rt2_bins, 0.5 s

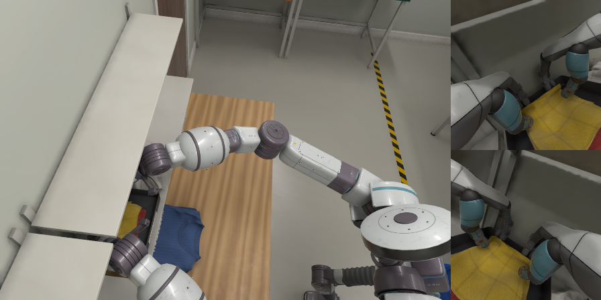R 1078 -54 1135, 27 22 -93, 93 20 32, 28, tips 21 34 153, 30 82 154, 6 82 154. L 1078 57 1136, 26 -24 -94, -92 24 -31, 28, tips 21 -34 153, 30 -82 154, 6 -82 154. Base. Camera 695 429 2194, 1 -59 -81, -99 -10 7

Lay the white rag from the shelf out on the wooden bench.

0 126 127 138 129 124 128 190 128 128 128 128 129 128 128 129 128 126 128 138 127 124 132 189 128 130 128 128 127 128 128 127 128 128 128 128
